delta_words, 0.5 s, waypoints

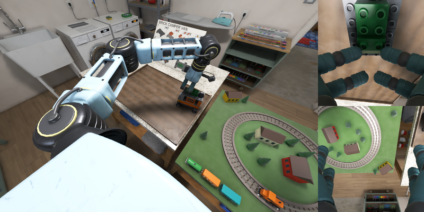R 444 107 194, 0 100 0, -76 0 65, 112, tips 19 -66 131, 19 66 131, -19 66 131, -19 -66 131. L 146 397 421, -15 99 8, -45 1 -89, 20, tips 19 18 109, 19 -18 109, -19 -11 108, -19 12 108. Base. Head 40 53. Camera 1408, 0 80 60, 100 0 0

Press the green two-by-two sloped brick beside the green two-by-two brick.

R right 0i500500500m500500500 L right 2 down 7 near 1 tipaway 0 close 15t500498499i500504498m500500500r500499500 B500500500
